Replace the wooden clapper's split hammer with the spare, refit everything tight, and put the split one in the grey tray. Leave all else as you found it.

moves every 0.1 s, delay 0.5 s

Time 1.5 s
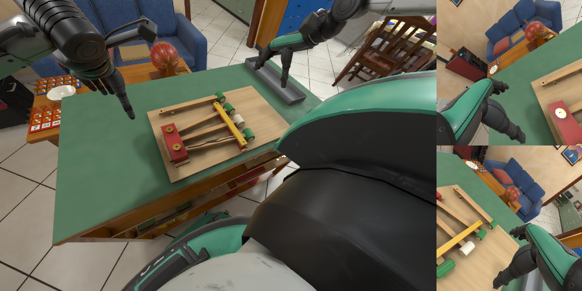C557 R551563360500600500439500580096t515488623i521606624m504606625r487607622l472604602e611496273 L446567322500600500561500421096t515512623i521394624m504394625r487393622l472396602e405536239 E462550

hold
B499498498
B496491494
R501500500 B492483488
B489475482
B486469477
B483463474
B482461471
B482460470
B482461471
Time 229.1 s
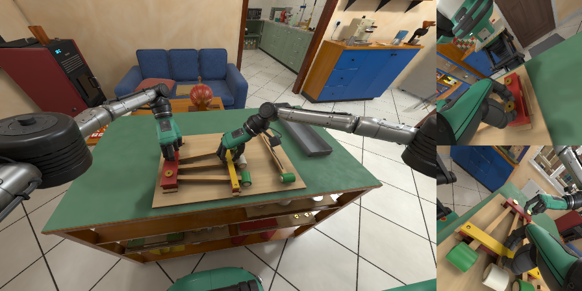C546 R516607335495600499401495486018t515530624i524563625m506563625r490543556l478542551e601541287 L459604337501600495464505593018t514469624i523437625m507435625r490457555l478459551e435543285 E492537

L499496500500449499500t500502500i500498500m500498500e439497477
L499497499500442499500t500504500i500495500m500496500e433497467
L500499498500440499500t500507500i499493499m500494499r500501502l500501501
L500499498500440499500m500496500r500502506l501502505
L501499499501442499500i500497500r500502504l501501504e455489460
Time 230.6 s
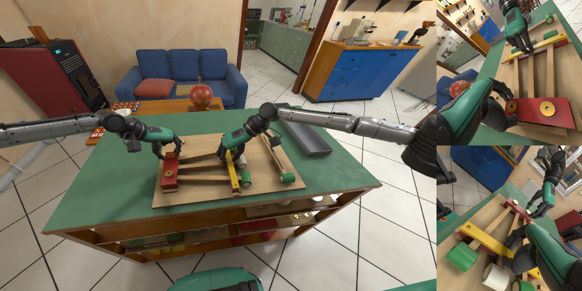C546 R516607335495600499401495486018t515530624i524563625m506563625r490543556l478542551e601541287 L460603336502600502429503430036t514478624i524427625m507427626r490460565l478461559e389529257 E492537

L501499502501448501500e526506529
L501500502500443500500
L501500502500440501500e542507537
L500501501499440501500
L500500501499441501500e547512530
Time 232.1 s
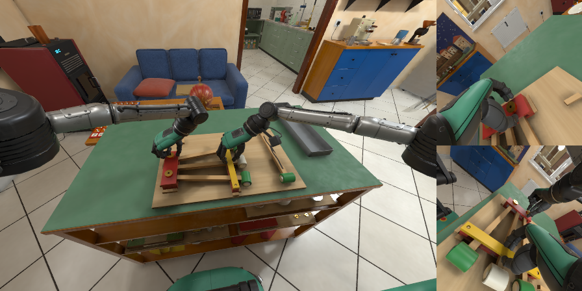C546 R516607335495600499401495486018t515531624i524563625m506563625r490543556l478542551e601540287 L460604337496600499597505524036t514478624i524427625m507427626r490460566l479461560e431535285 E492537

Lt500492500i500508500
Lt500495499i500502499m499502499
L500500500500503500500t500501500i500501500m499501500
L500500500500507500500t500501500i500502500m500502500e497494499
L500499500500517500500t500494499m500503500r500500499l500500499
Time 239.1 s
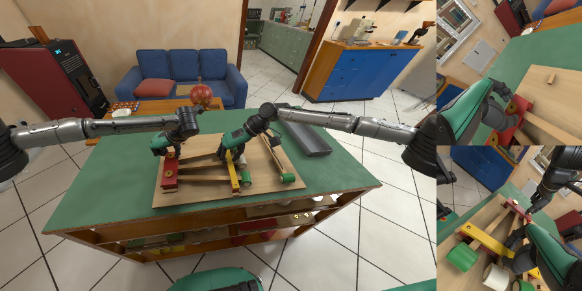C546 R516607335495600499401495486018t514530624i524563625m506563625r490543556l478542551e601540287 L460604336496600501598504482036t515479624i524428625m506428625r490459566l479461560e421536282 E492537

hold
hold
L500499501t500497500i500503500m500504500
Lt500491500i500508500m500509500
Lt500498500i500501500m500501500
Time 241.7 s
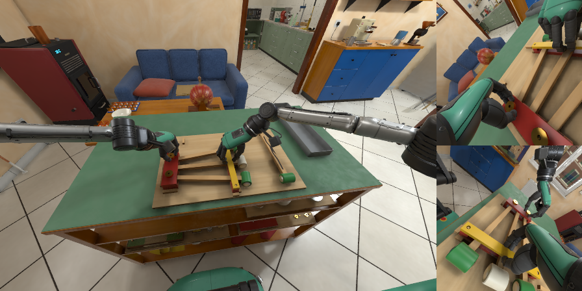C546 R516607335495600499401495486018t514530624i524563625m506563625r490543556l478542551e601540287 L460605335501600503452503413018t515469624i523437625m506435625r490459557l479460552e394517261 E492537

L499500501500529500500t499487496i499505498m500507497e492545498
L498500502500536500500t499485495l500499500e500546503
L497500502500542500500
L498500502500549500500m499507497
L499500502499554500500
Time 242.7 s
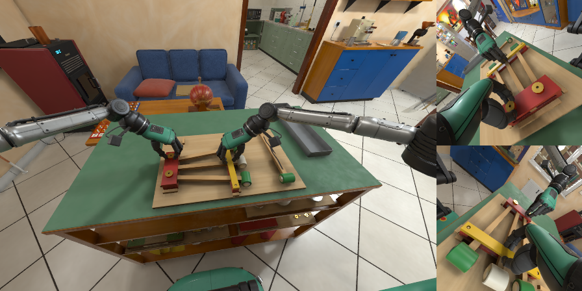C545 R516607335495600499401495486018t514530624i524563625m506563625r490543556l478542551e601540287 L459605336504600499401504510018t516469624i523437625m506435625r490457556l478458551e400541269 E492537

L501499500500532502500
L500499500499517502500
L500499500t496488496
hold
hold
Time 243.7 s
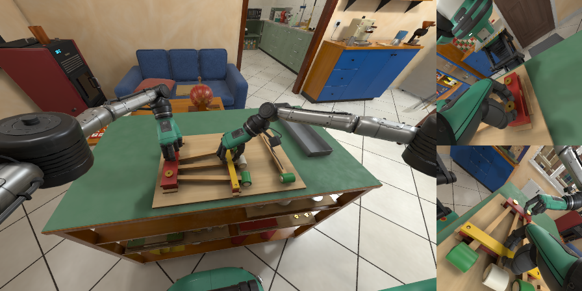C546 R516607335495600499401495486018t515530624i524563625m506563625r490543556l478542551e601540287 L459605337501600495465505593018t516469624i523437625m505435625r490457556l478458551e436543285 E492537

L499496499499448500500t499502499i500498499m500498499
L499497498500441500500t500507500i499494500m500494500r500501502l500501501e429495467
L499498498500439500500i500493501r500502504l501502503
L499499498500439499500t500505501i500496501r500503505l501502506e443490457
L500499498501441499500t499502500m501499500r500501506
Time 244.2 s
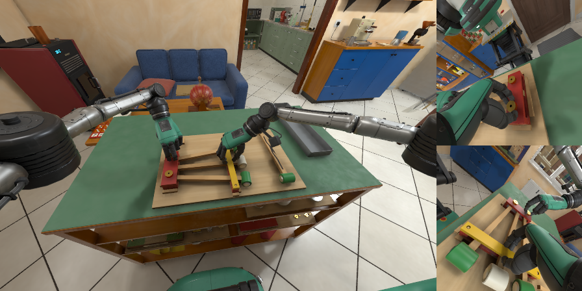C546 R516607335495600499401495486018t515530624i524563625m506563625r490543556l478542551e601540287 L459604336502600496439505579023t516471624i524434625m505433625r490457556l478458551e425541283 E492537

L501499498501450499500t499501500l500500502
L501499498501459499500r500500504l500500502e482479480
L501499500501463499500r500500502e491470488
L501499500501467500500r500500502
L501500499500471500500r500500501l501500501
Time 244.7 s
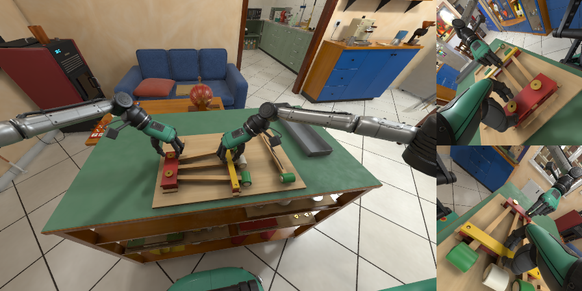C545 R516607335495600499401495486018t515530624i524563625m506563625r490543556l478542551e601540287 L459604336503600499401503484036t516478624i524428625m506428625r490460562l478461556e395537264 E492537

L501500499500472499500e501489499
L501500499500473499500l500500501e497505497
L501500500500470500500e496519498
L500499501500462501500
L500500502500454501500
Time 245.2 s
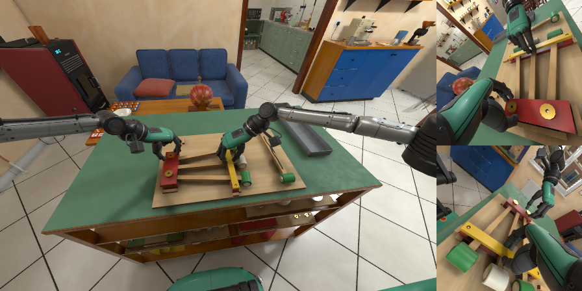C546 R516607335495600499401495486018t515530624i524563625m506563625r490543556l478542551e601540287 L460603336503600502431504427036t515479624i524428625m506428625r490460566l478461558e391523258 E492537

L501499503501448500500
L501500502501443500500
L501500501500440501500e540507538
L501500501499440501500
L501500502499440501500e549511533
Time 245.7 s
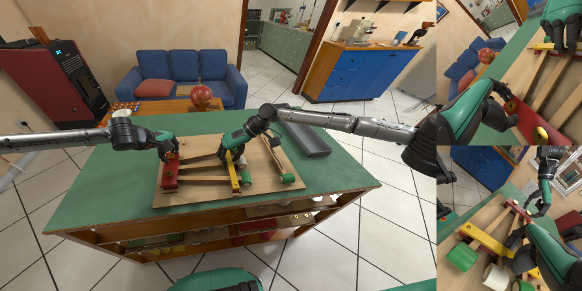C545 R516608335495600499401495486018t515530624i524563625m506563625r490543556l478542551e601540288 L460604336501600503487503401036t515479624i524428625m506428625r490460566l478461559e391530260 E492537

L500501501499440501500e550511528
L500502500498440501500e553499525
L500504499498440500500e551489520
L501502501499449500500e541494513
L501502501499463500500
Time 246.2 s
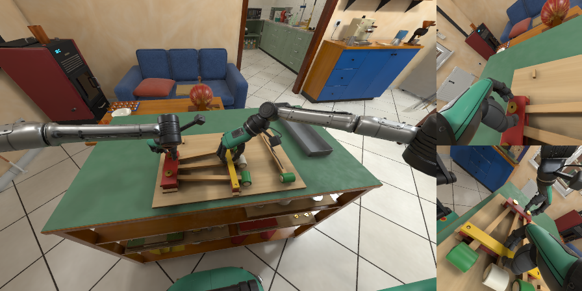C546 R516607335495600499401495486018t515530624i524563625m506563625r490543556l478542551e601540287 L460603336497600503580504440036t515479624i524428625m506428625r490460566l478461559e410535276 E492537

L500502500499478500500
hold
hold
L501500499500499500500t500499500i500501500m500501500
L500500500t500494500i500507500m500507500
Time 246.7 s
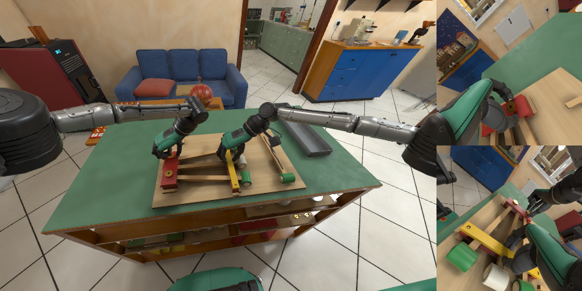C546 R516607335495600499401495486018t515530624i524563625m506563625r490543556l478542551e601540287 L460604337496600499596505529036t515479624i524428625m506428625r490460566l478461559e432535285 E492537

Lt500492500i500505500m500508500
L500500500t500495499i500502499m500502499l501500500
L500500500500503500500t500500501i500502500m500501500
L500500500500508500500t500502500i500504500m500504500
L500500500500519500500m500504500
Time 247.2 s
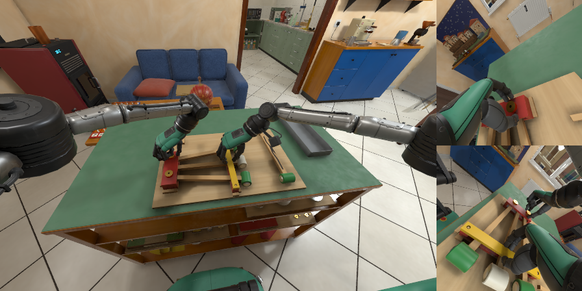C546 R516607335495600499401495486018t515530624i524563625m506563625r490543556l478542551e601540287 L460605336495600498592505538032t515477624i524430626m506430625r490460566l478461559e433536285 E492537

L501499499500530500500t500497500i500501500m500501500e484486496
L501499500500544500500t501491498i499502499m500502499r500500499l500500499
L501499500500554500500t501485497i499505499m500505498r500500497l500500497e467477488
L501499499500559500500t501485496i499507498m500507497
L501498499500559500500r500500497l501500497e458480478
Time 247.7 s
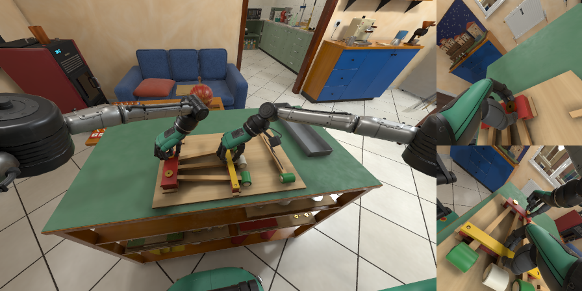C546 R516607335495600499401495486018t515530624i524563625m506563625r490543556l478542551e601540287 L460605337495600499597505525023t515474624i524436625m506436625r490460566l479461559e431535285 E492537

L501499499500559500500t501485496i499508498m500508497r500500497
L501499499500559500500l501499498e456488469
L500499499500558499500i499507498r500500497l500500498
L500499499500556499500e465495468
L500499499500551499500t500486496r500499497l500500498
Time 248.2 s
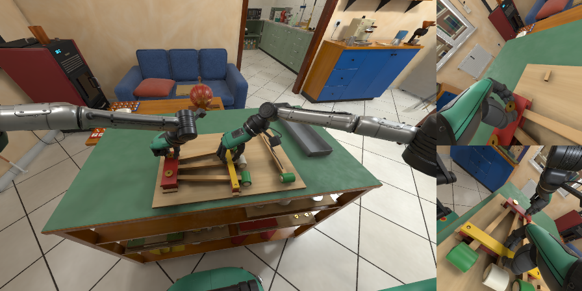C546 R516607335495600499401495486018t515530624i524563625m506563625r490543556l478542551e601540287 L460605336496600502577504436019t516470624i524436625m506436625r490460563l479460556e414524278 E492537

L501500499500545499500e489487485
L501500499500539499500
Re500499500 L501499500500531499500r499499498l500499499e507479500
L500499501501524499500
L500499501501521500500e496509499
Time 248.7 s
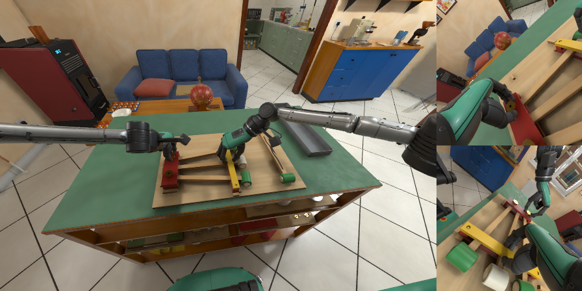C546 R516607335495600499401495486018t515530624i524563625m506563625r490543556l478542551e602540287 L460605336500600503485503401019t515470624i524437625m506435625r490460559l479460553e395520262 E492537

L500499501500520500500t502486496r500498499l500499499
L500500501500521500500e485538494
L499500501500526500500e489544496
L499500500500534500500e497547502
L499500500500539500500e506541508
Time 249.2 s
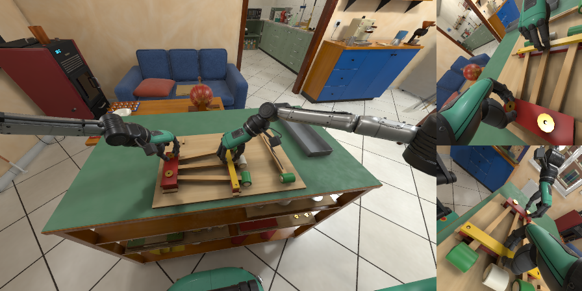C546 R516607335495600499401495486018t515530624i524563625m506563625r490543556l478542551e601540287 L460605335503600503436504423019t515470624i524437625m506436625r490458556l478459552e395515261 E492537

L498501501500546500500
L499500501500553500500
L499500501500557500500e545511538
L500500501500558500500
L500500501500559501500e564500538
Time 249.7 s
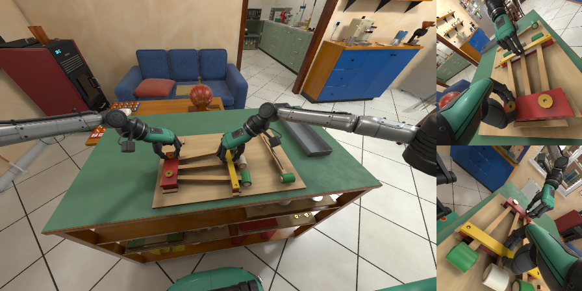C546 R516607335495600499401495486018t515530624i524563625m506563625r490543556l478542551e601540287 L460605336504600500406504466019t516470624i524437625m506436625r490457556l478458551e392536261 E492537

L500500501500558501500
L500499501500549502500t499486496
L500499501500537502500
L499499501500521502500
L499499501500508502500
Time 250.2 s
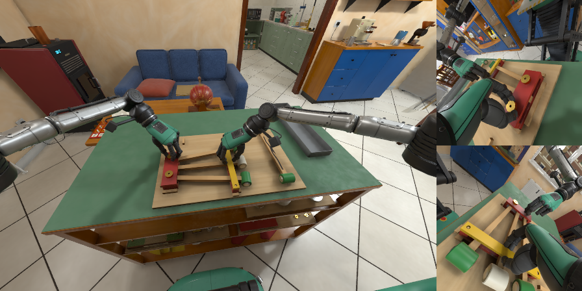C545 R516607335495600499401495486018t515530624i524563625m506563625r490543556l478542551e601540287 L460605336504600497421505561018t516470624i524437625m506436625r490457556l478458551e416543279 E492537

hold
hold
hold
hold
hold
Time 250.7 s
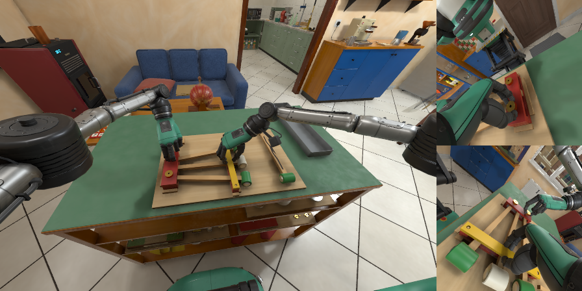C546 R516607335495600499401495486018t515530624i524563625m506563625r490543556l478542551e601540287 L460605336502600495465506594019t516470624i524437625m506436625r490457556l478458551e436543285 E492537

L499499501
hold
hold
L499499500t499488496i499506498m500507497
L499499500500499500500t500495499i499503499m500503499
L499497500500490500500t500501500i500499500m500499500e488495498
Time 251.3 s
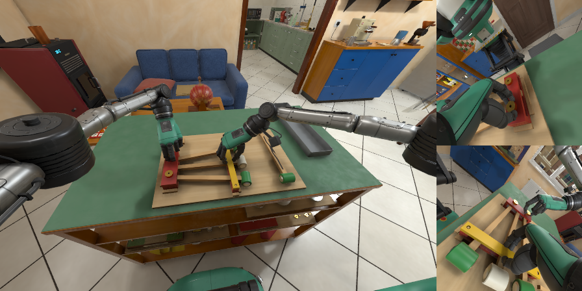C546 R516607335495600499401495486018t515530624i524563625m506563625r490543556l478542551e601540287 L459605336501600495465505594019t515470624i524437625m506436625r490457556l478458551e436543285 E492537

L499496500500479500500i500499500
L499496500500464500500t501502500i500498500m500499500
L499497499500451499500t501502500i500498500m500499500e437497479
L499498499500445499500t501505500i500496500m500496500
L500499498500444499500t500507500i500494500m500493499r500501502l500501501
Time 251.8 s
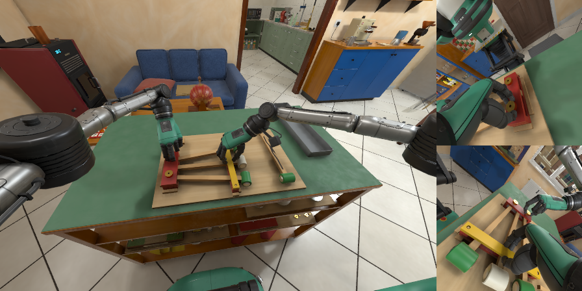C546 R516607335495600499401495486018t515530624i524563625m506563625r490543556l478542551e601540287 L459605336501600495460505592021t515470624i524436625m506434626r490457556l478458551e434542285 E492537

L501498498501443499500m500494499r500502506l501502505e444492460
L501498498501444499500m500498500r500502504l500502504
L501499498501449498500m500501500r500502506l501501506e465484466
L502500499501454498500r500501505
L502499500501459499500l501500504e487472484
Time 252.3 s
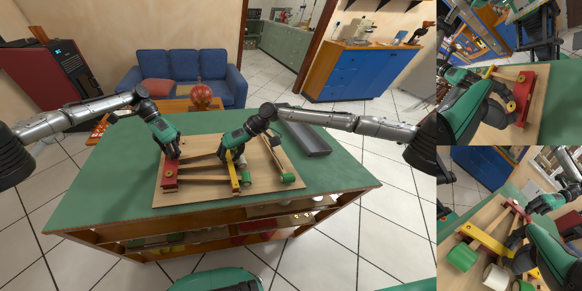C546 R516607335495600499401495486018t515530624i524563625m506563625r490543556l478542551e601540287 L459604336503600497409504542029t515475624i524431625m506430626r490457556l478458551e406541274 E492537

L502499499501465499500r500500502
L502499499500470499500r500500501
L502499499500472499500r500500501e502481499
L502499499500471500500e499496498
L502500499500468500500e497516499
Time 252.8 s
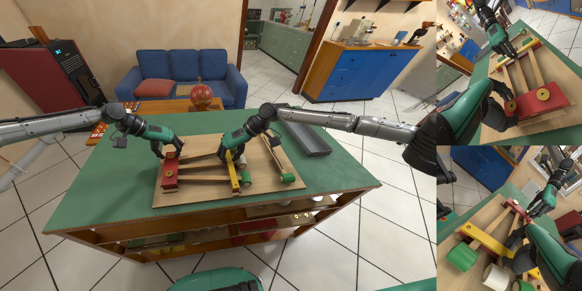C545 R516607335495600499401495486018t515530624i524563625m506563625r490543556l478542551e601540287 L459604336503600501412503453037t515479624i524428625m506427625r490460564l479461558e390531259 E492537

L501500501500465500500e498526501
L499500502500460500500
L500499502500453501500
L501500501500447501500
L502500502501444501500e535508535
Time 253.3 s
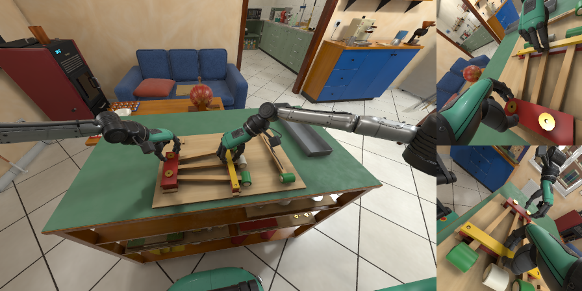C546 R516607335495600499401495486018t515530624i524563625m506563625r490543556l478542551e601540287 L460603335502600503450503414037t515479624i524428625m506427625r490460566l479461560e390526258 E492537

L501500502500443501500
L501500501500443501500e545504534
L500501500499444501500
L500500501499444501500e546505525
L500502500498444500500e548494522
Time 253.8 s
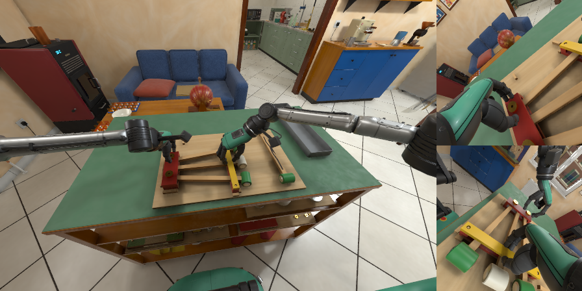C545 R516608335495600499401495486018t515530624i524563625m506563625r490543556l478542551e601540288 L460604336500600504529504404037t515479624i524428625m506427625r490460566l479461560e399534268 E492537

L500502500498444500500e548487518
L500502501499448500500e540497512
L500502501499459500500
L500503500499472500500
hold
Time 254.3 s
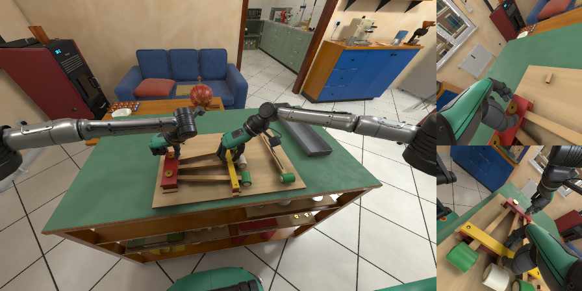C546 R516607335495600499401495486018t515530624i524563625m506563625r490543556l478542551e601540287 L460603336496600502596504474037t515479624i524428625m506427625r490460566l479461560e421535282 E492537

Rt502509498i500495499m500495498 L500501499500496500500
L500500500500500500500
L500500500
hold
hold
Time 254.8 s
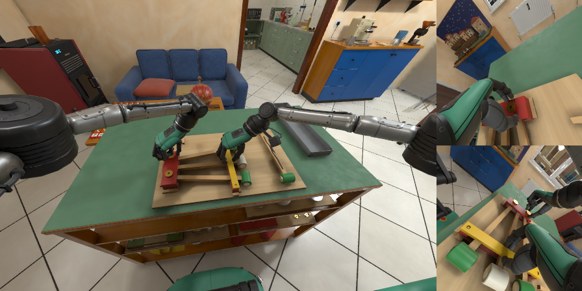C546 R516607335495600499401495486018t515530624i524563625m506563625r490543556l478542551e601540287 L460605337496600498589505545037t515479624i524428625m506427625r490460566l479461560e435537286 E492537

hold
L501500500
hold
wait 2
Lt500495500i499505500m500504500
Lt500490500i499511500m500510500
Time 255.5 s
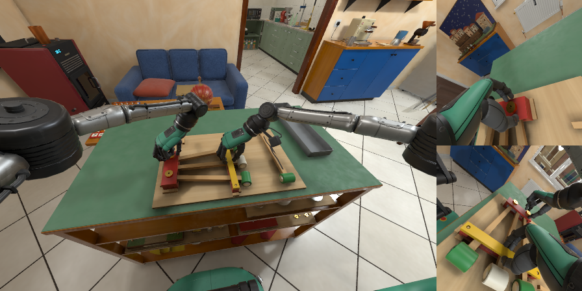C546 R516607335495600499401495486018t515530624i525563625m507563625r490543556l478542551e601540287 L460605337496600498589505546037t515479624i524428625m506427625r490460566l479461560e435537286 E492537

Lt500497500i500501500m500501500
L501500500500501500500t500492498i500504499m500503499r500500498l500500499
L501500500500504500500t500501500i500504500m500504500r499500500l500501500
L500499500500508500500i500505500m500504500r500500501
L500499500500517500500t500501500i500501500m500499500r500500501
L500500500500528500500t500494499i499503499m500501499r500500499l500500499e485487497
L501500500500542500500t501488497i499505498m500504498r500500497l501500497
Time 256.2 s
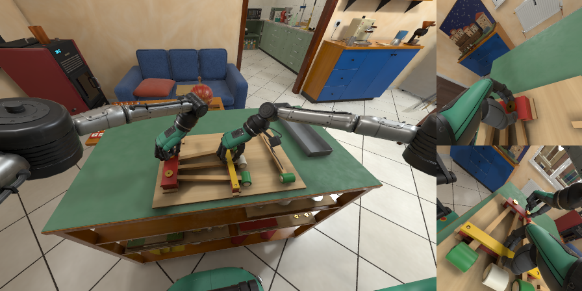C546 R516607335495600499401495486018t515530624i525563625m507563625r490543556l478542551e601540287 L460605337496600498589505546025t515473624i524433626m506432625r490460566l479461560e435537286 E492537

L500500499500553500500t501486496i499507498m500507498
L500500498500558500500r500500497l501499497e462478485
L500499498501558500500t500487496i499507498m499507498r500500497
L500499498500559500500t499487496r500500497l501500498e458481476
L499500498500559500500r500500497l500500498
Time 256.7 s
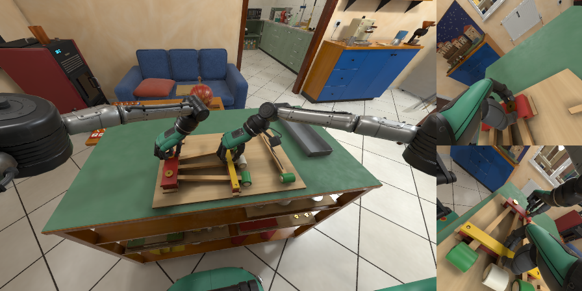C546 R516607335495600499401495486018t515530624i525563625m507563625r490543556l478542551e601540287 L460605337495600499599505515021t515471624i524436625m506434625r490460565l479461559e428532284 E492537

L499500498500560500500l500500498e455489466
L499500499500559500500t498487496r500499497l500500498
L499499499500555500500e468494469
L499500499500551499500l500499498e481491478
Re500499500 L499500500500543499500e494482488
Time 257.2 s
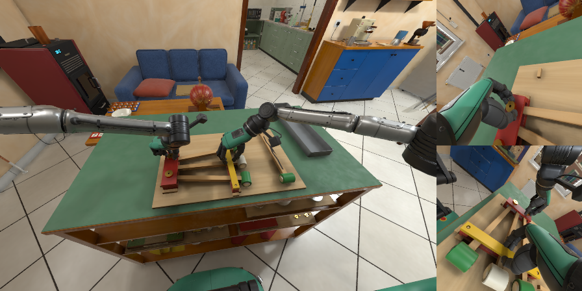C545 R516607335495600499401495486018t515530624i525563625m507563625r490543556l478542551e601540287 L460605336497600503562504421018t517469624i524437625m506435625r490460561l479461555e407523273 E492537

Re500504499 L499499501500531498500t500488497i499506498m501508497r500499499
L499499501500522499500
L499499502500519500500r499499499l500499499e504495502
L499499502500520500500t500492498i500503499m500506498r499499499
L499499501500520500500e485533494
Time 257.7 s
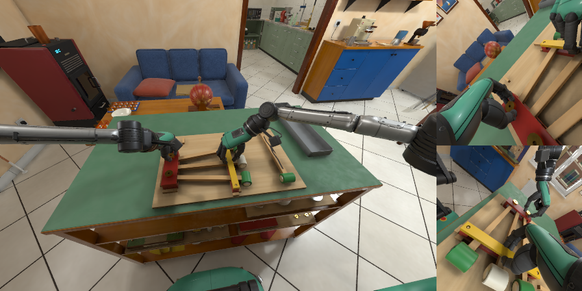C546 R516607335495600499401495486018t515530624i525563625m507563625r490543556l478542551e601539287 L460605335500600504467503406017t515468623i524438625m505435625r490459557l479460552e394517261 E492537

L499500501500524500500t499490497r500499499e484547494
L498500501500531500500t499487496i499504499m500506498e491550498
L498500501500535499500t499489497i499503499m500505498e500547503
L498500501500540499500t499487496i499504499m499507497e510540511
L499500502500549500500t499486496i499505499
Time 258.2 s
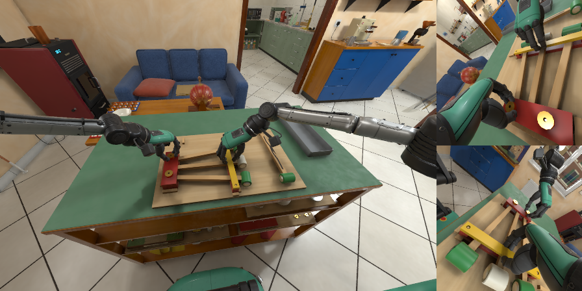C546 R516607335495600499401495486018t515530624i525563625m507563625r490543556l478542551e601541287 L460605335502600502432503427018t515470624i524438625m507435625r490458556l478459551e393519260 E492537

L499501502500557500500t499487496
L500500503500560500500i499506498m500508497e553508542
L501500502500560501500
L501500502500560502500e571497538
L501500502499556502500
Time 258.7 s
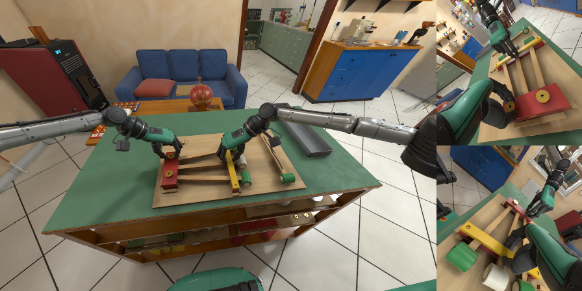C546 R516607335495600499401495486018t515530624i525563625m507563625r490543556l478542551e601541287 L460605335504600500402504480018t516469624i524437625m506435625r490457556l478459551e395541264 E492537

L501499501499544502500
L501499501500529502500
L501499500500515502500
hold
hold
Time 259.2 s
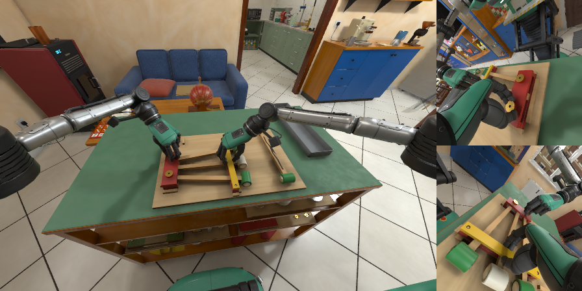C545 R516607335495600499401495486018t515530624i525563625m507563625r490543556l478542551e601541287 L459605336504600496435505576018t516469624i524438625m506435625r490457556l478459551e426543283 E492537

Lt498489497i499504499m500506498
L501498500500499501500t499495499i500502500m500502499
L501497500500491501500t500501500i500499500m500499500
L501496500500480501500t500501500i500499500e474495494
L500496499501463501500t500501500i500498500m500498500e451495489
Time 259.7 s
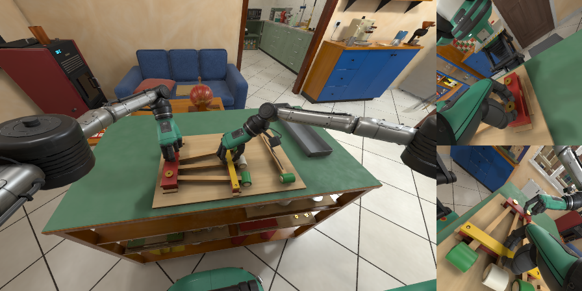C545 R516607335495600499401495486018t515530624i525563625m507563625r490543556l478542551e601541287 L459605336502600495466506594018t516469624i524438625m506436625r490457556l478459551e436543285 E492537

L499496499500449501500t500501500i500498500m500498500e435496477
Ri498494498m499496498 L499497499500442500500t500504500i500495500m500495500r500500501e432498468
L499499499500441499500t500507500i500493500m500495500r500501502l500501501
L499499499501441499500t499506500m500496500r500502506l501502505e444493459
L500500498501442500500t499503500r500501504l500501504
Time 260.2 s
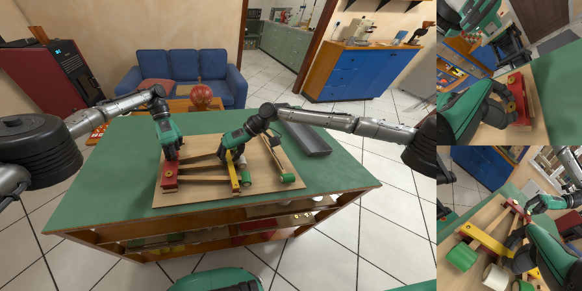C546 R516607335495600499401495486018t515530624i525563625m507563625r490543556l478542551e601541287 L460604336502600496441505580022t516472624i524436625m506434625r490457556l478459551e425542283 E492537

L501499498501448499500r500501506l501501506
L501499499501456499500r500501505e479479477
L501500500501461499500l501501504
L501500500501465500500r500500502l500500502e495470492
L501500499500469500500
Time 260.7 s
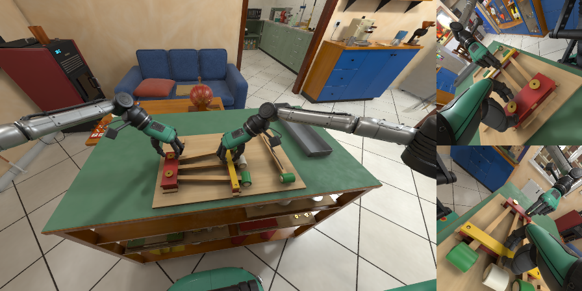C545 R516607335495600499401495486018t515530624i523563625m506563625r490543556l478542551e601541287 L460604336503600499401503489036t515479624i524428625m506428625r490459560l478460554e396539265 E492537

L502499500500472500500e505474502
L502500500500472500500
L501499500500468500500
L500500500500463500500
L500499502501459500500
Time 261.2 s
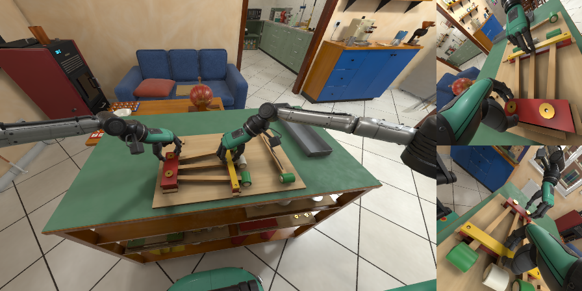C545 R516607335495600499401495486018t515530624i523563625m506563625r490543556l478542551e601541287 L460604335503600502431504427036t515479624i524428625m506428625r490460566l479461559e390527258 E492537

L501500502501453500500e520505523
L502500502500446500500
L501499502500442501500e539505536
L501500501499441501500
L500500501499441501500e546512532
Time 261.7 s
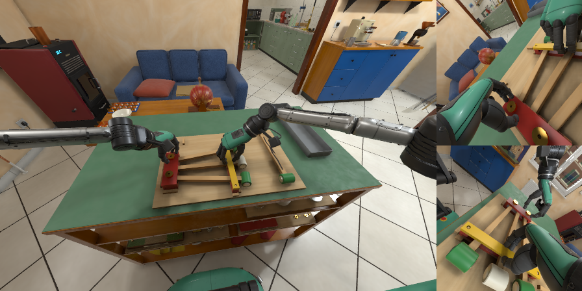C545 R516608335495600499401495486018t515530624i523563625m506563625r490543556l478542551e601541287 L460604335501600504485504401036t515479624i524428625m506428625r490460566l479461560e392526261 E492537

L500501501499441501500
L500502501499441501500e545516522
L501504499498442500500e546506518
L501504499499453500500e539498513
L501502500499466500500e527501508
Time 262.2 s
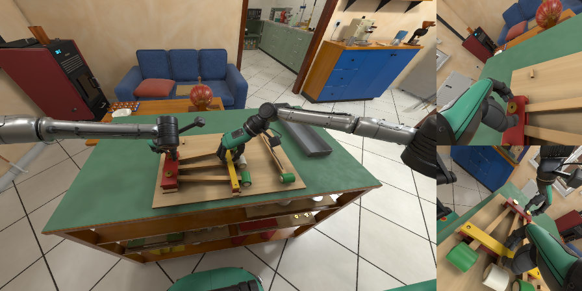C546 R516607335495600499401495486018t515530624i523563625m506563625r490543556l478542551e601541287 L460603336497600503583505444036t515479624i524428625m506428625r490460566l479461560e411529277 E492537

L500502500499481500500
hold
hold
hold
Lt500494500i500505500m500504500
